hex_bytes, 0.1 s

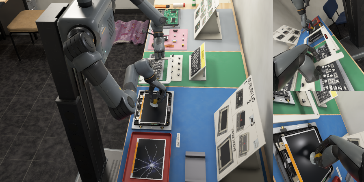R 5 1135 1292, -23 93 -30, 91 32 27, 11, tips 17 31 123, 24 57 124, 6 60 125, -14 43 57. L 38 1134 1676, -1 100 -1, -7 1 100, 6, tips 17 -30 107, 25 -60 109, 6 -44 68, -13 -41 60. Base. Camera 1999, -5 63 77, 100 8 0

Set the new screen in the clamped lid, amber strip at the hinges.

7F67EA7D773F815823FFF800800800800800800800800800800800800800800800800800800FFF800800800800800800800800800800800800800800800
